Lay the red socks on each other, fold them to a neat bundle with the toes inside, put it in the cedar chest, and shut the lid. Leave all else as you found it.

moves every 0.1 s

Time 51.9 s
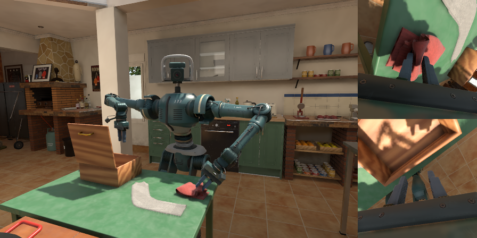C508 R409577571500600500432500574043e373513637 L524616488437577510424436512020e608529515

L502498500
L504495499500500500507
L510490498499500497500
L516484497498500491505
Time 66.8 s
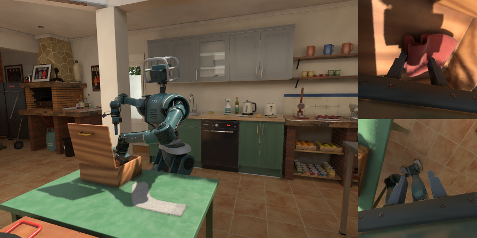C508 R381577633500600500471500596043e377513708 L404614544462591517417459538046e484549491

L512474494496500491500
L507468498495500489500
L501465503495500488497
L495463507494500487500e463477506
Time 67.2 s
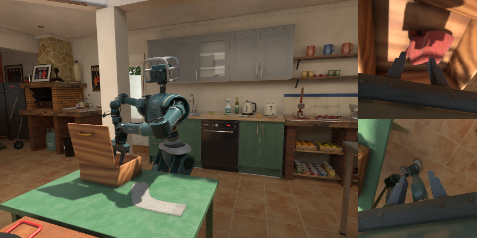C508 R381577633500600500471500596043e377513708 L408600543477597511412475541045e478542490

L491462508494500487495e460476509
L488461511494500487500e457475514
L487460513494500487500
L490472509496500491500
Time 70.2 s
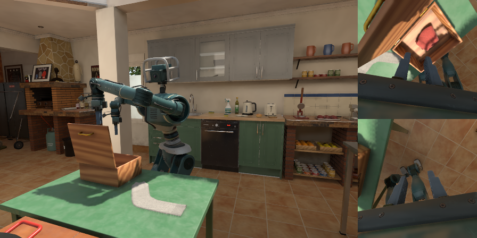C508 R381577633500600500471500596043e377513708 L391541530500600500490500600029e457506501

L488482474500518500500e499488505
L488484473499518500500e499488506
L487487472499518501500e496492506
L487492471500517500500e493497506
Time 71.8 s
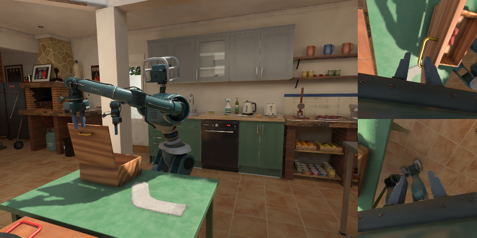C508 R381577633500600500471500596043e377513708 L379544501504600508542491590029e448507507

L504526504504499498500
L503523505503499499500
L502519505502500499494e504506496
L502513503e502504497
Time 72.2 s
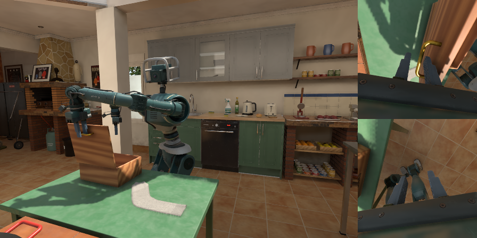C508 R381577633500600500471500596043e377513708 L380553503506599512542487590023e450512504

L501505502501500500494e501502498
L501502501
hold
hold
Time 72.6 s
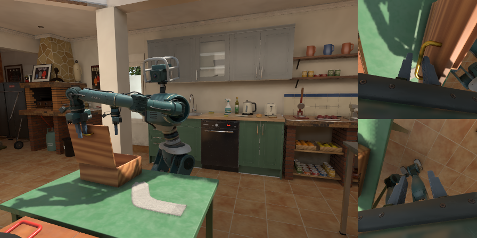C508 R381577633500600500471500596043e377513708 L380554504506599513542486590021e451513504

L499500500500500500494
L500500500
L500500500
L500500500
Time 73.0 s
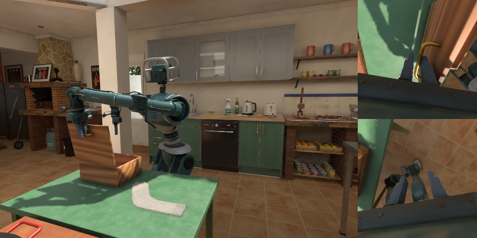C508 R381577633500600500471500596043e377513708 L380554504506599513542486590016e451513504

L500500500500500500495
hold
L500500500500500500497
L500500500
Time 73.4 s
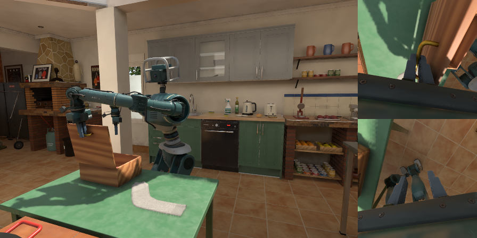C508 R381577633500600500471500596043e377513708 L380554504506599513542486590008e451513504

L501499502500500500497
L504497508
L507494516499500500500
L512493525499500500500
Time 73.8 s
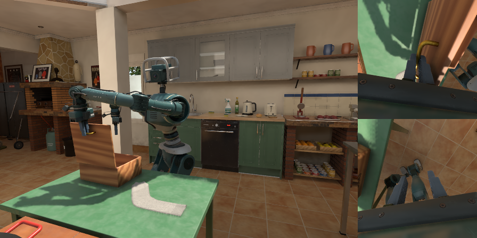C508 R381577633500600500471500596043e377513708 L382552509506599511542487590008e452513502

L515494532499500501500
L517496537499500501500
L519499540498500500500e512496494
L520504542498500500500
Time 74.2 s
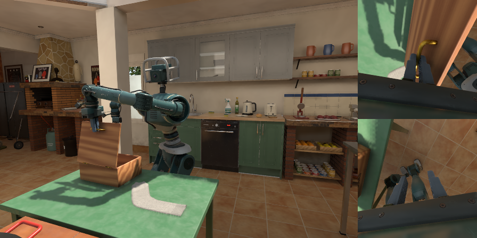C508 R381577633500600500471500596043e377513708 L390551525504600508542491590008e458511499

L520508543499500500500
L520513541499500500500
L519518539499500500500
L518523537499500500500
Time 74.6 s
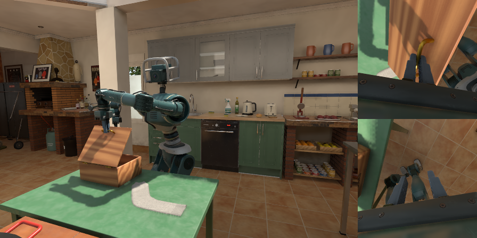C508 R381577633500600500471500596043e377513708 L398557543502600506542494591008e458513498

L518527535499500500500e495506502
L516531531498501500500e493507503
L515534529498501500500e491509504
L513536524498500500500e490514504
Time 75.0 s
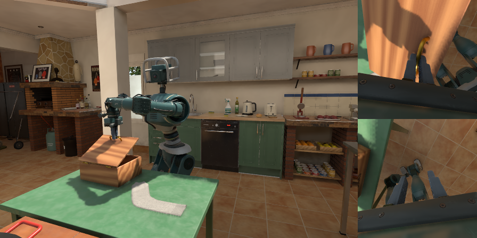C508 R381577633500600500471500596043e377513708 L403569555501600503542497591008e455516500

L512537521e490517504
L509534515499500500500e490515506
L507530511
L504524506499500500500
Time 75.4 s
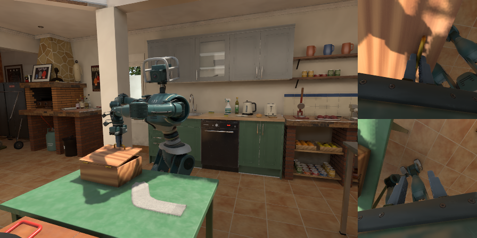C508 R381577633500600500471500596043e377513708 L407584563500600501542499591008e452522502

L503519504
L502514502499500500500
L502511501
L501507500
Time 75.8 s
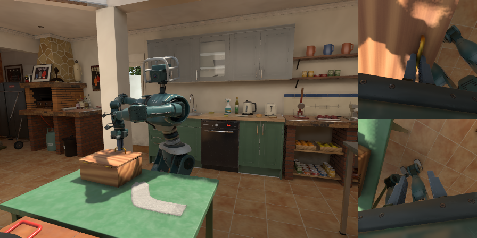C508 R381577633500600500471500596043e377513708 L408590564499600500542500591007e450525502

hold
hold
hold
L500500499499500499515
hold
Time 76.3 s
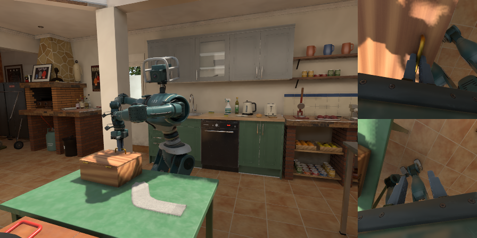C508 R381577633500600500471500596043e377513708 L408590564500600500542500591013e450526503

L499499499500500500500
hold
L499492500500500500508
L499477500
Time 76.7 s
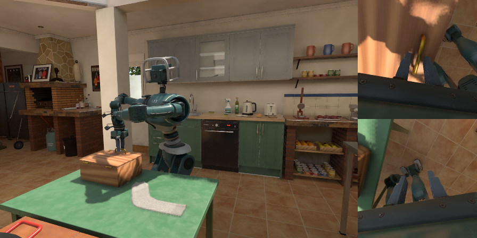C508 R381577633500600500471500596043e377513708 L408589564500600500542500591030e450525503

L500463502500500500504
L503457505
L506455511e499473504
L508452518
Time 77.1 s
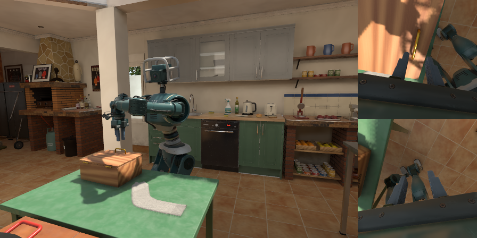C508 R381577633500600500471500596043e377513708 L409571567500600500542500591034e450516503

L507462517
L503482508
hold
L500501499
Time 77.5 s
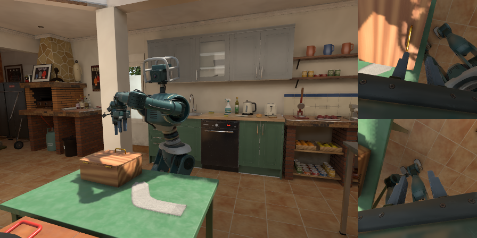C508 R381577633500600500471500596043e377513708 L411561571500600500542500591034e449510506

hold
hold
L500500500
hold
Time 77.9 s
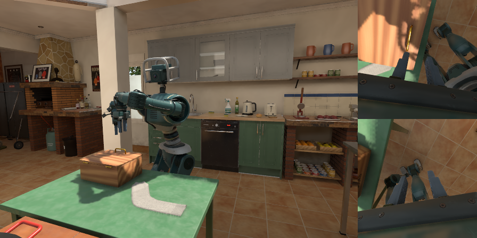C508 R381577633500600500471500596043e377513708 L411561571500600500542500591034e449510506

hold
hold
hold
hold
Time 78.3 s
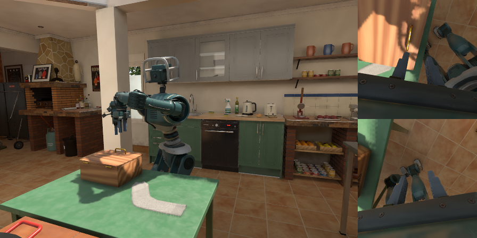C508 R381577633500600500471500596043e377513708 L411561571500600500542500591034e449510506

done
